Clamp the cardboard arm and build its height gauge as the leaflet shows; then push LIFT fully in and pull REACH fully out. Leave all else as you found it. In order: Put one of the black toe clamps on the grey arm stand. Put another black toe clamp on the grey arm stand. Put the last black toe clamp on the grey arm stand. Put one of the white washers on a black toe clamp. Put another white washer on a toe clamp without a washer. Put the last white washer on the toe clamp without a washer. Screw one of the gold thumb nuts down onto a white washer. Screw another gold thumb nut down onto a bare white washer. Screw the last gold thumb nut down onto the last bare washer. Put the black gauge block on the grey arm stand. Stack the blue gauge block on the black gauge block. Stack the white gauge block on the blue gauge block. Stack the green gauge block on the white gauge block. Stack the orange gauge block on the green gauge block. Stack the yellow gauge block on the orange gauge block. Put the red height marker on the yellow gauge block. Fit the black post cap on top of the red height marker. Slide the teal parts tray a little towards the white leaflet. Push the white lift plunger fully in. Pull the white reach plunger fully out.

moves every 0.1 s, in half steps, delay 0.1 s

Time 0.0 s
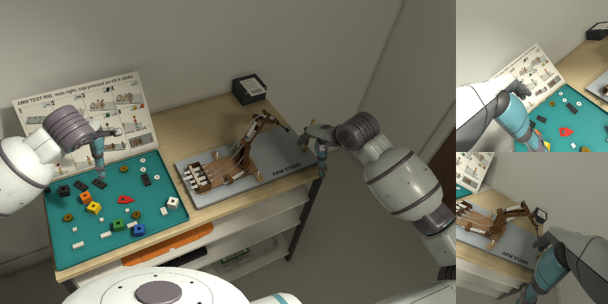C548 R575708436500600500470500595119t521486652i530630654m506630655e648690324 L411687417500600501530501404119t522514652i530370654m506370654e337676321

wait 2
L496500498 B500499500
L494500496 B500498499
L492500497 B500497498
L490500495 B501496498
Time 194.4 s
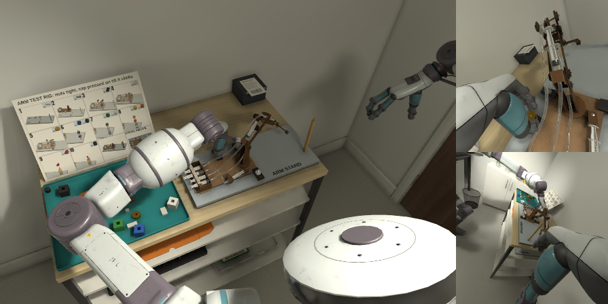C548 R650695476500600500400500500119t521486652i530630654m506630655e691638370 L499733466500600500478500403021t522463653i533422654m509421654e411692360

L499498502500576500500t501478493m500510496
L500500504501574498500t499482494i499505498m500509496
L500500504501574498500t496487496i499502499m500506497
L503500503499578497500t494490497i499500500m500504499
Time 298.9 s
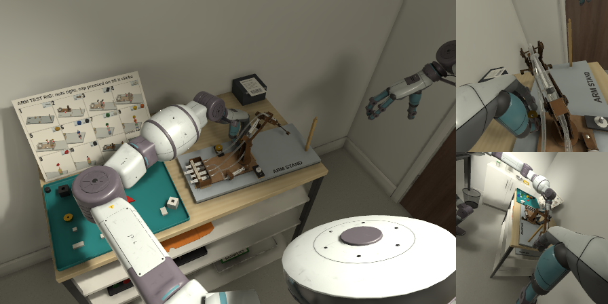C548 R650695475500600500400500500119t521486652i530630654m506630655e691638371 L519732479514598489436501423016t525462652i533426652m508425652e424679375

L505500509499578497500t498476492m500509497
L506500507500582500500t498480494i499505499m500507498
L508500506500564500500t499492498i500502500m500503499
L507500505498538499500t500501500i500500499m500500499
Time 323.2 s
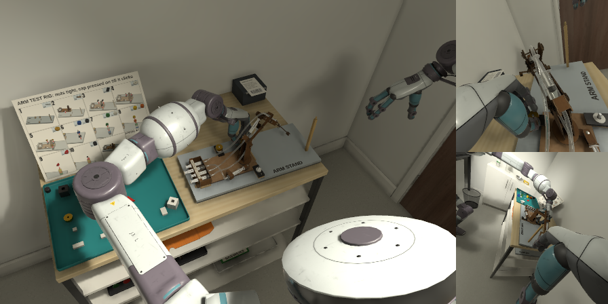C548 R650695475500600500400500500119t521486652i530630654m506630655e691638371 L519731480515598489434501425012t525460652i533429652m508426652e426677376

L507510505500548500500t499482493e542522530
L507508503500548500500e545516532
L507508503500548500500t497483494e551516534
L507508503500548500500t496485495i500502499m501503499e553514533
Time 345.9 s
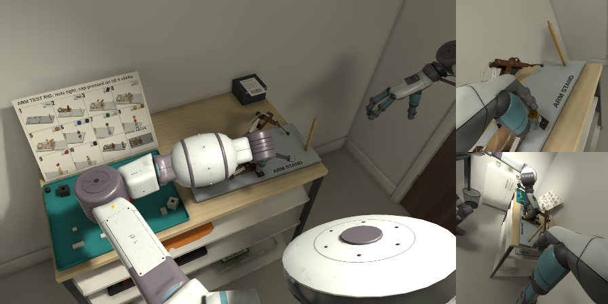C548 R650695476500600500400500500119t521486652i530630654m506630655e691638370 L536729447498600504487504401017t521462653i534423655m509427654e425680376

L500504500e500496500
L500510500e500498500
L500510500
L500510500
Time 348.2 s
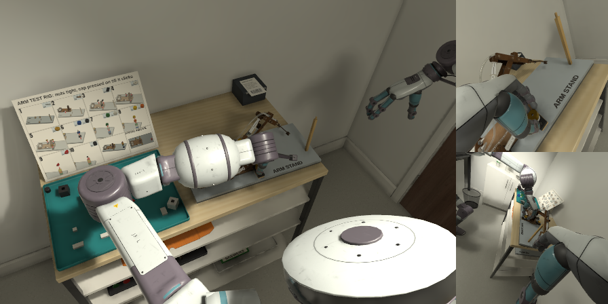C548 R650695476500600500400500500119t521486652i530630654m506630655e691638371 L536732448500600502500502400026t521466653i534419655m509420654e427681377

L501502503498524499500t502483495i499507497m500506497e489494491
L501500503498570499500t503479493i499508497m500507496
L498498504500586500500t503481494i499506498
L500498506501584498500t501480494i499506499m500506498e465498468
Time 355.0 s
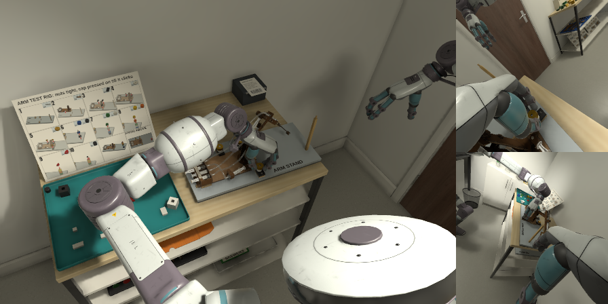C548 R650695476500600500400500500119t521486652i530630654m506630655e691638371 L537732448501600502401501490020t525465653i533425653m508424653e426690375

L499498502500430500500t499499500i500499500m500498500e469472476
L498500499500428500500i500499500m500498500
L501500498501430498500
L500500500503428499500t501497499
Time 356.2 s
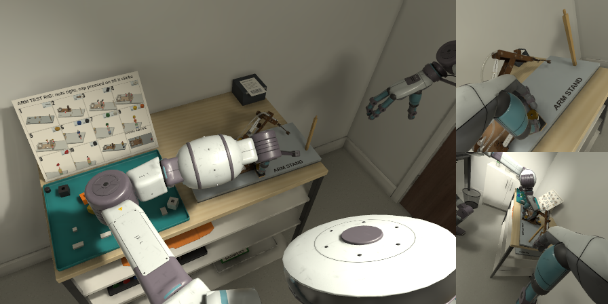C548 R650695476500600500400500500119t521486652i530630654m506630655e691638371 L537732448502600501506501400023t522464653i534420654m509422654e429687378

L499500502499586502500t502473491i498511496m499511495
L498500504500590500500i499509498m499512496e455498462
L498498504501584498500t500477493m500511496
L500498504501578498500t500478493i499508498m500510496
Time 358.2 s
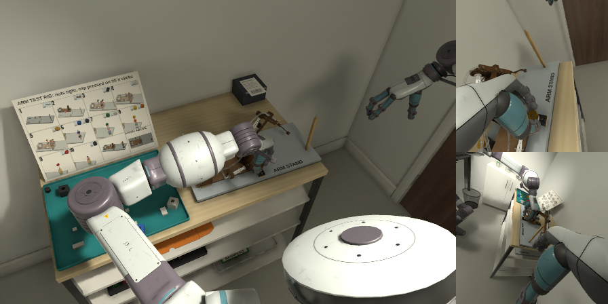C548 R650695475500600500400500500119t521486652i530630654m506630655e691638370 L536732449501600500458501409024t524466653i534422653m509420654e421686371

L500500500501418503500t498498500i500498501m500501501
L500500500501444503500t498499500i500497501m500499501
L500500500501470503500t499488498i499502500m500504499e525496519
Lt501477493i498509497m500509496
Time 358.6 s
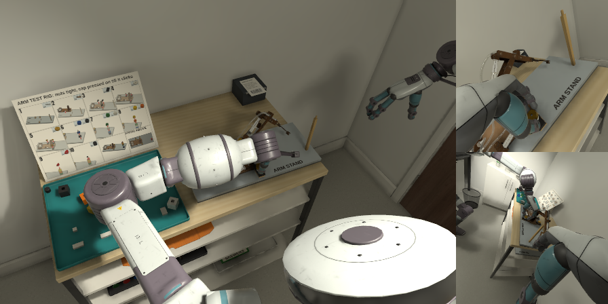C548 R650695476500600500400500500119t521486652i530630654m506630655e691638370 L536732448501600501507501400025t522465653i534420654m509420654e429686378

Lt502471490i498513496m499512495
L499502502499500502500t502475491i499508497m499509496
Lt502476492i499509498m499510496
L498500504499512502500t502478493i499508498
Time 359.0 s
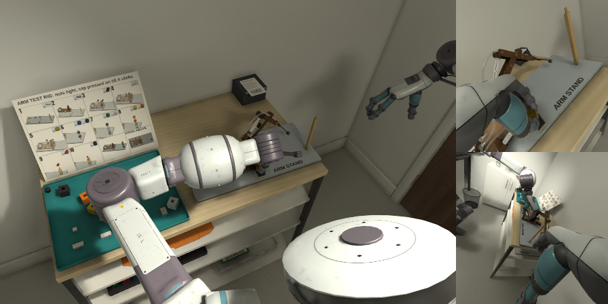C548 R650695475500600500400500500119t521486652i530630654m506630655e691638370 L537732448501600501510501400017t522461652i533424653m508423653e430685379

L498500504499550502500t501479493m500509497
L498500504500582500500t501480493i499506498m500507497e450496460
L498500504499590497500t501482495i499505499m500506498
L500500504499584497500t501484495i500504499m500505498
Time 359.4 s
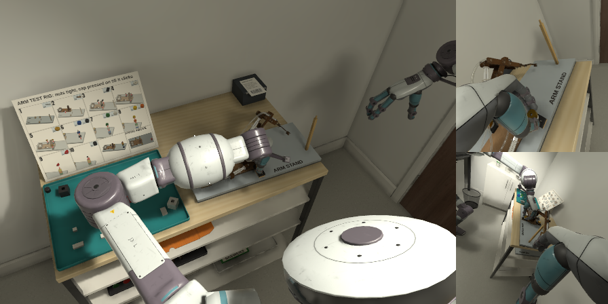C548 R650695475500600500400500500119t521486652i530630654m506630655e691638371 L537732448499600501469501405017t522462652i533425653m508423653e424685375

L500500504501578498500t500485496i500504499
L500500504501574498500t500485496i500503499m500504499e492498492
L502500505499572497500t500486496i499502499
L502500505499572497500t500487496
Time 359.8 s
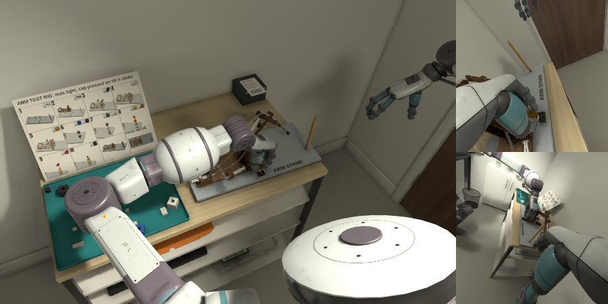C548 R650695475500600500400500500119t521486652i530630654m506630655e691638370 L536732448499600501422500437018t522463653i533425653m508423653e420685371

L505500504499574497500m500503499
L505498504501572498500t500491498i500501500m500502499
L505498504501554498500t500496499m500501500
L505498504498526499500t499500500i501500500m500499500
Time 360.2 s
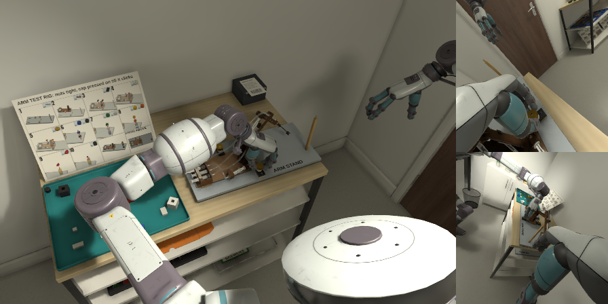C548 R650695476500600500400500500119t521486652i530630654m506630655e691638371 L536732448500600502401501484019t523464653i533424653m508424653e424689374

L504500502498482499500i500499500e494486498
L502500501500444500500t499499500m500498500
L500500500500428500500t499499499i500498500m500498500
L501500498501428498500m500498500
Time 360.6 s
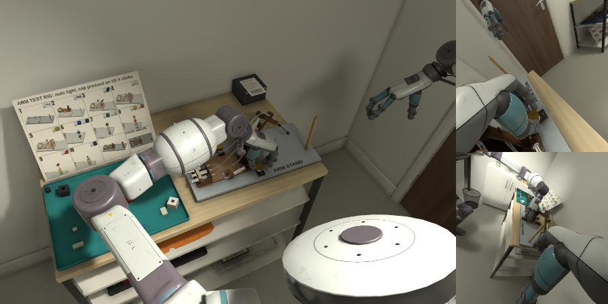C548 R650695476500600500400500500119t521486652i530630654m506630655e691638371 L537732449500600501407500463023t522466653i533423654m508422653e423687373

L501500498501428498500t501499499i500499500
L501500498500428500500t501498500e493486495
L501502498502426501500
L500500500502424501500t501497500
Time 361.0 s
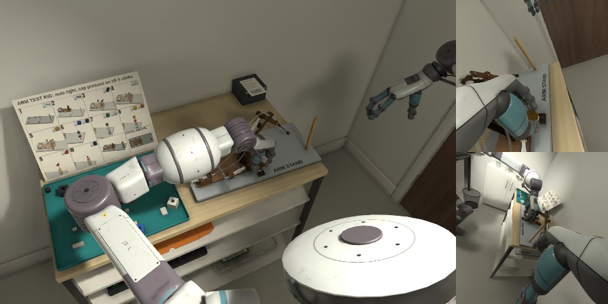C548 R650695476500600500400500500119t521486652i530630654m506630655e691638370 L537732449501600500440500420024t522466653i533422653m508421653e420683371

L501502498502418501500e534528527
L498502499501410503500t500499500i500497501m501499501
L500502500499428502500t499500500i500501501m501502501
L500500500501462503500t500491498i500501500m500502500
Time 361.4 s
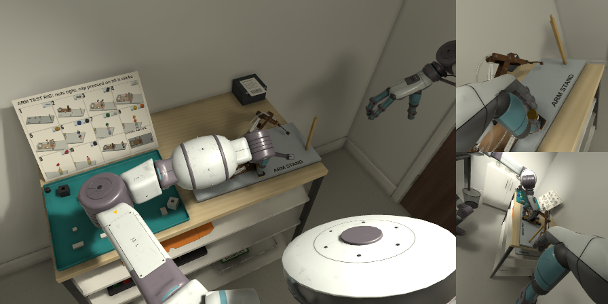C548 R650695476500600500400500500119t521486652i530630654m506630655e691638370 L536732448502600501497501400024t522465653i533421654m509420654e426687376

L501502498500516504500t501480495i499508498m499507497
L500502500498568504500t502474491i499510496m499509495
L498500504500590500500t502478493i499507497m500508496e451494460
L498498504501588498500i499508498m500510497
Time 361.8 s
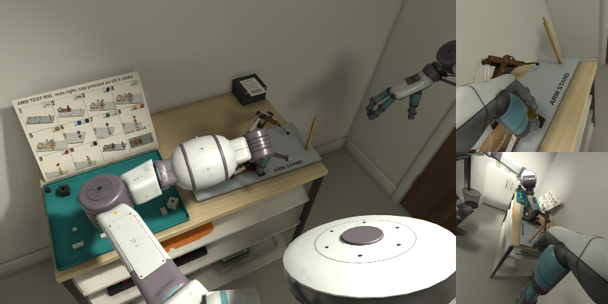C548 R650695475500600500400500500119t521486652i530630654m506630655e691638371 L537733448500600500475500403017t522461652i533425653m508423653e426688375

L500498504501582498500i499507498m500509497
L500498506501576498500t500480494
L500498504499574497500t500481494i499505498m500507497
L502498505499572497500t499483495i499504499m500505498e510506508
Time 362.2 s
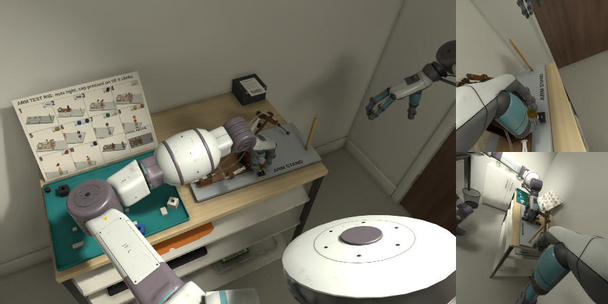C548 R650695475500600500400500500119t521486652i530630654m506630655e691638371 L536733448499600501425500434017t523462653i533425653m509424653e420687371

L504498506499574497500t499485496i499503499
L504496506501576498500t499487497m500504499
L504496506501560498500t500494499i500501500m500502500
L505498504499534497500t500499500i500500499m500500499
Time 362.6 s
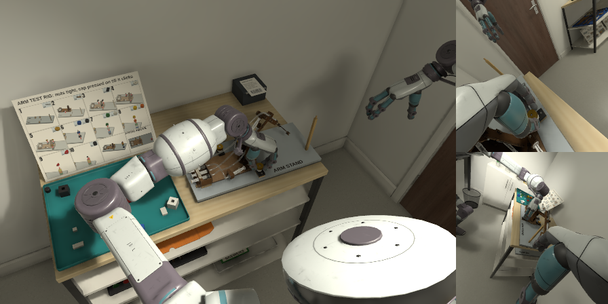C548 R650695475500600500400500500119t521486652i530630654m506630655e691638371 L536732448500600502402500482019t523463653i533425653m509424654e424690374

L505498504498490499500t499499500i500499500m500499500
L503500503500448500500t499499499i500499500m500498500e476478484
L500500500500430500500t499498499i500498500m500498500
L499500497501428498500t499498499m500498500
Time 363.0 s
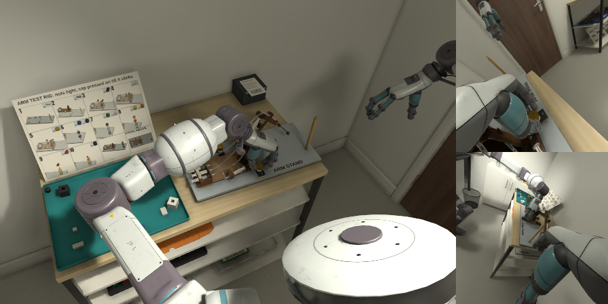C548 R650695476500600500400500500119t521486652i530630654m506630655e691638371 L537732449500600501406500466023t523466654i533424653m509423654e424689374

L501500498501428498500t500498499i500499500
L501500498501430498500t501498499
L501500498502428501500e501490503
L501500498502424501500t502497499
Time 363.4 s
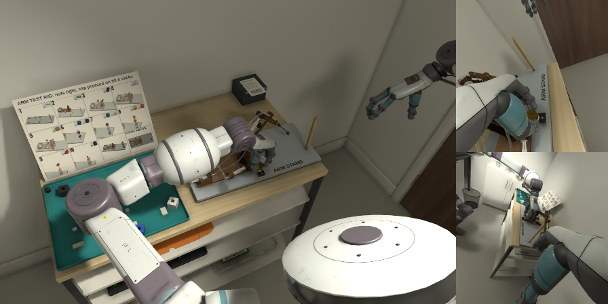C548 R650695476500600500400500500119t521486652i530630654m506630655e691638370 L537732449501600500437500422024t522466653i533422653m509421653e420686371

L501500498502418501500e527496524
L500502500499412502500
L500500500501424503500t499502501i500499501m500502501
L500500500501452503500t499497500m500501500e535496530
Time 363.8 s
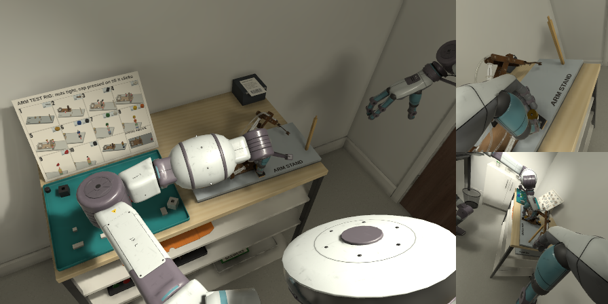C548 R650695475500600500400500500119t521486652i530630654m506630655e691638370 L536732448502600500494500400023t523465652i533422653m509421653e425685375

L500500500501500503500t500485497i499504499m499506498
L502500501501556503500t502473492i499511497m499511495
L500500500499584502500t502473491i499511496m499511495e453496461
L498498504500586500500m500511496
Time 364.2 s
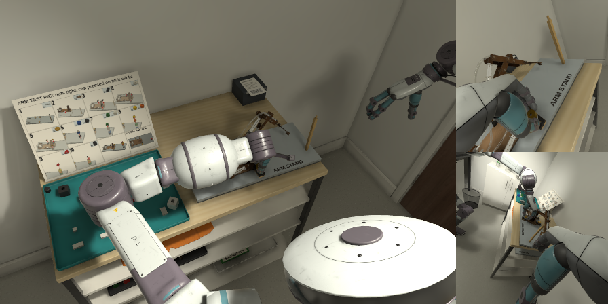C548 R650695475500600500400500500119t521486652i530630654m506630655e691639371 L537733448500600501480501402017t523462652i533425653m509423653e426685376

L498498504501582498500t500479493i499508498
L500498504501578498500t499480494i499506499m500510497
L500498504499574497500t499482495m499509497e495500496
L502498505499572497500t499484495i499504499m499506498
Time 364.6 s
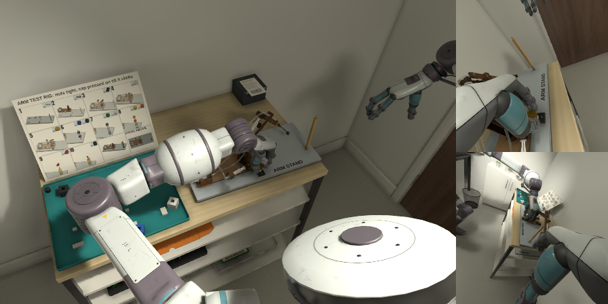C548 R650695475500600500400500500119t521486652i530630654m506630655e691638370 L537732448499600501428500430017t523462653i534426653m509424654e420685371

L502498505499572497500t499487496i499502499m500505498
L502498505501574498500t498489497i499500500m500503499
L504498506501566498500t499493498m500502499
L505498504499546497500t499498500i500501500m499500500e528510522
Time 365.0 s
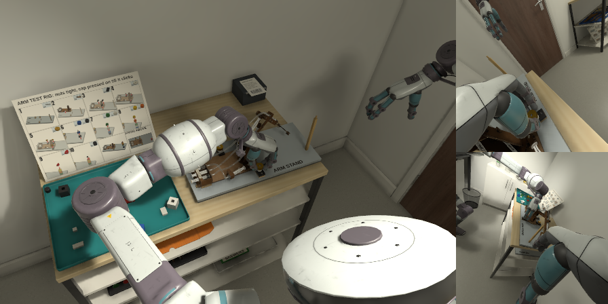C548 R650695475500600500400500500119t521486652i530630654m506630655e691638371 L536732448500600502403500477019t524463653i533424654m509424654e423688373

L505498504498526499500t499500500i501501500
L503498503500512500500i501500500m500499500
Lt499499499i500499500m500498500
L502500501t499499499i500498500m500497500
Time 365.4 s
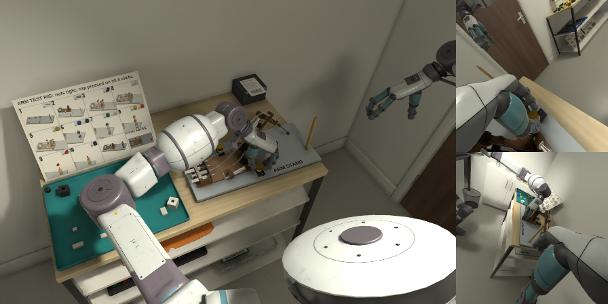C548 R650695476500600500400500500119t521486652i530630654m506630655e691638370 L537732449501600502400501494022t524467654i534425654m508424654e427689376

Lt499500499i500497500m500497500
L502500501500488500500
L501500503500458500500
L501500503500434500500t499498500
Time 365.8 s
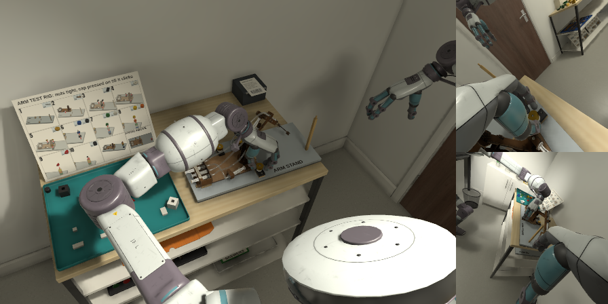C548 R650695476500600500400500500119t521486652i530630654m506630655e691638370 L537732449500600501401501485026t524468653i534422654m508421654e426689376

L500498500500426500500e471472477
L501500498501428498500t500497500
L500500500501430498500
L501502498500428500500
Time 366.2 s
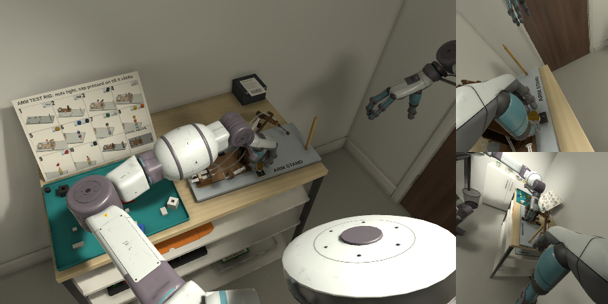C548 R650695475500600500400500500119t521486652i530630654m506630655e691638371 L537732449500600500423501437027t522468653i534422654m508421654e421684371

L501500498502424501500t502496499
L501502498502418501500e523520518
L501502498502410501500
L500502500501414503500t499500500i500500501m501501501
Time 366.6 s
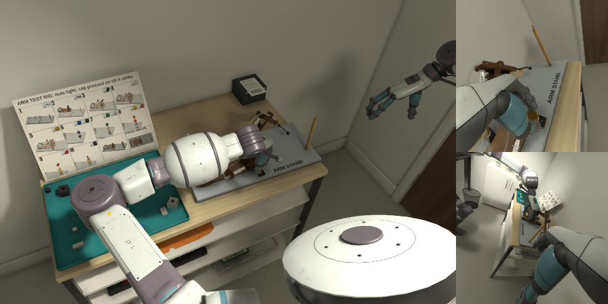C548 R650695475500600500400500500119t521486652i530630654m506630655e691638371 L537732449501600500472500404024t523466653i534422654m508421654e422685373

L502500501501440503500t499499500i500499500m501499500
L502502501500482504500t499491498i499503499m500503499
L500502500500538504500t501481495i499508497m499507497
L497500501499580502500t502472491i498512496m499512495e452496463
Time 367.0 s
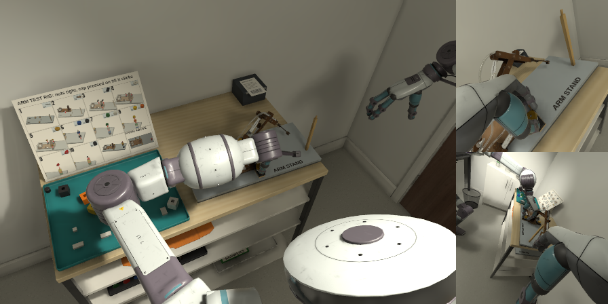C548 R651695476500600500400500500119t521486652i530630654m506630655e691638370 L537733449500600500500500400021t522464652i533423654m509422653e430688378

L497498503500590500500t502473491
L498498506501586498500t500475492i499507498m500511496e465496470
L499498508502580496500t498477492m500510496
L499498508502574496500t497478493i499505499m500509497
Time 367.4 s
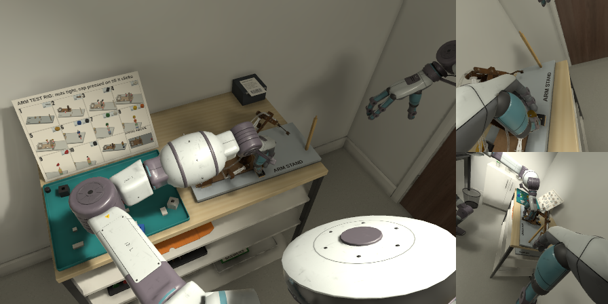C548 R650695475500600500400500500119t521486652i530630654m506630655e691638370 L537733448499600501440500420015t525461652i533428652m508424653e422687372

L499498508499572497500t496480493i499503499m500507497
L501498509499572497500t496483495i500502500m500505498
L503498508501574498500t495486496i500501500m500504498e526514521
L503498508501570498500t497491498m500503499
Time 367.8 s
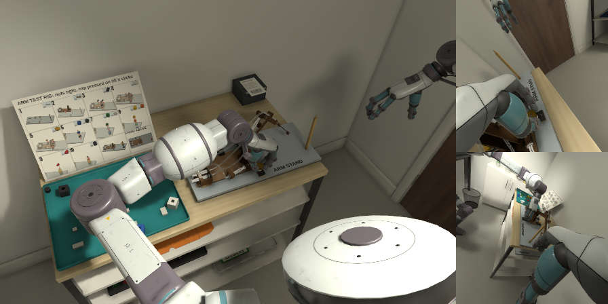C548 R650695475500600500400500500119t521486652i530630654m506630655e691638370 L537732448500600501408500462016t525462653i533427653m509424653e422689372

L503498508499550497500t499498500i499500500m500501500
L504498506498518499500t500500499m499500500
L502498505500474500500i500499500m500499500
L500500504500438500500t499499499m500498500e469478476
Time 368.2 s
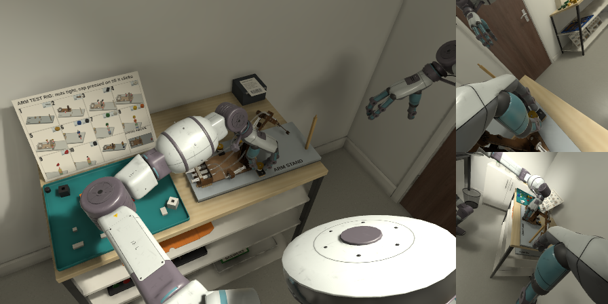C548 R650695476500600500400500500119t521486652i530630654m506630655e691638371 L537732449500600501401501486020t527465653i533426653m508424653e427691376

L499500502500428500500t499499500i500499500
L501498498501428498500t499499500i500498500m500498500
L501500498501428498500i500499499
L499502497502428501500e494484498
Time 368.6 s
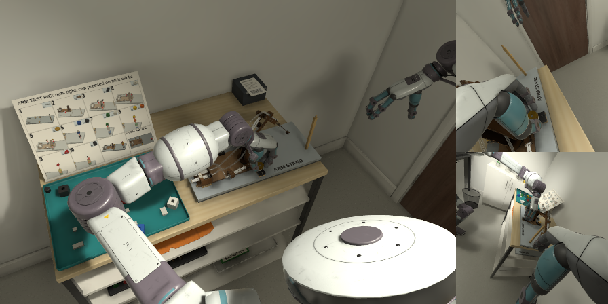C548 R650695475500600500400500500119t521486652i530630654m506630655e691638370 L537732449501600500422501437022t525466653i533425653m509422654e421687372

L501502498502428501500
L500500500502424501500
L498500499499416502500e533500529
L498500499499412502500t496500500i500495502m500499501
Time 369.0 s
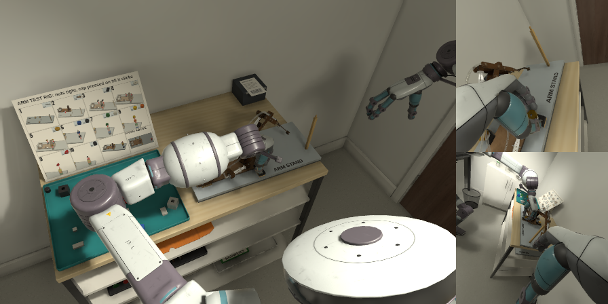C548 R650695475500600500400500500119t521486652i530630654m506630655e691638370 L537732449501600500468501405022t525465653i533424653m509421654e422685373

L501500498501434503500t496496500i500494502m500502501e544496535
L501502498501468503500t497495499i500498501m500501500
L500502500500522504500t500485496i500506498m500507497
L500502500498572504500t502480494i499510497m500509496e459496468
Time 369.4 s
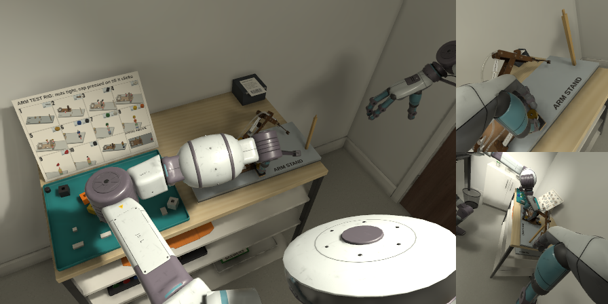C548 R650695476500600500400500500119t521486652i530630654m506630655e691638371 L537732449501600501504501400022t521463653i533420654m509422654e429685379

L500500500500588500500t502480494i499509498
L499498502501586498500t501479493i499507498m500510496
L501498503501580498500m500509496e476496479
L503498503499576497500t500480494i499507498
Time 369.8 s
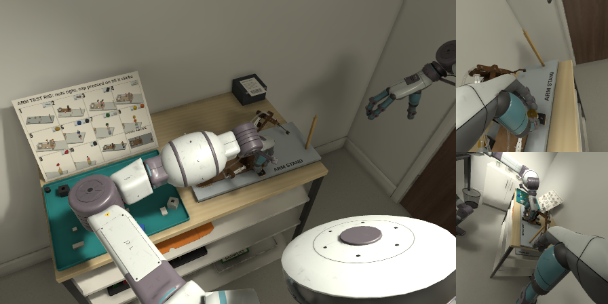C548 R650695475500600500400500500119t521486652i530630654m506630655e691638371 L537733449499600501445500416016t523460652i533424653m509423653e422685372

L503498503499572497500t500481494m500509497
L505498504499572497500t500482495i499505499m500508498
L506498502499574497500t499484495i499504499m500507498
L506498502499574497500t499486496i499503499m500505498
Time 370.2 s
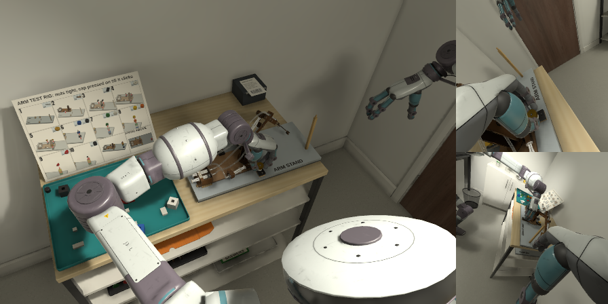C548 R650695475500600500400500500119t521486652i530630654m506630655e691638371 L537732449499600501410500457017t523462653i533425653m509424654e421686372

L506498502499560497500t500493498i500501499m500502499e531514524
L508498501501536498500t500499500i501500500m500499500
L506498500500494500500t500499500i500499500
L504500502498452499500t499499499m500498500
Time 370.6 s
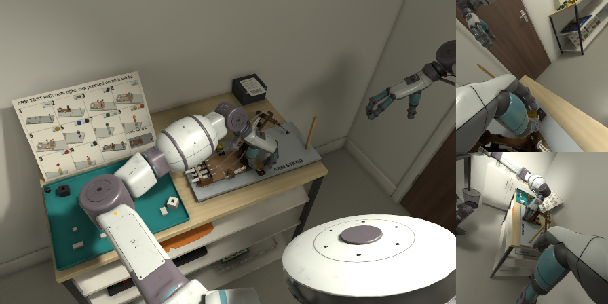C548 R650695476500600500400500500119t521486652i530630654m506630655e691638371 L537732449500600502401501489020t524465653i534425653m509424654e426689376

L502500501498432499500t499498499i500498500m500498500
L501500498501428498500t500498499i500498500m500498500e473470480
L503500497503428499500
L501500498503428499500
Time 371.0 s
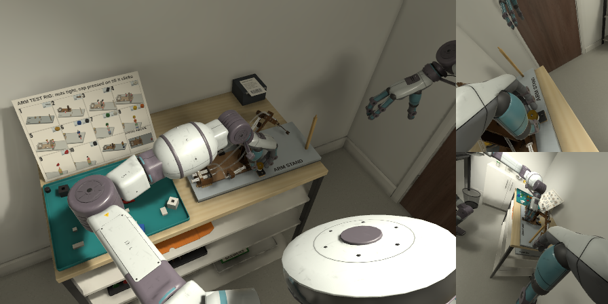C548 R650695476500600500400500500119t521486652i530630654m506630655e691638370 L537732449500600500418500443024t522466653i533422653m509421654e421685372

L501500498500426500500t501497499e505504504
L501500498500422500500
L501502498502416501500e529524523
L501500498501408503500t499501501i500496502m500499501
